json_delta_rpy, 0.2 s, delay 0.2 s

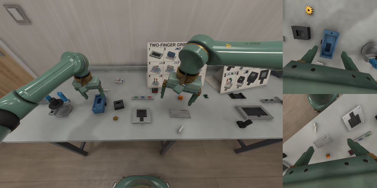R 442 -154 170, 0 1 -100, 35 94 1, 110. L 523 263 94, 0 0 -100, -14 99 0, 78. Base. Head 0 48. Camera 173 0 504, 67 0 -75, 0 -100 0

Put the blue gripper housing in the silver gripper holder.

{"left": {"position": {"x": 0.5, "y": -2.7, "z": -14.7}}}
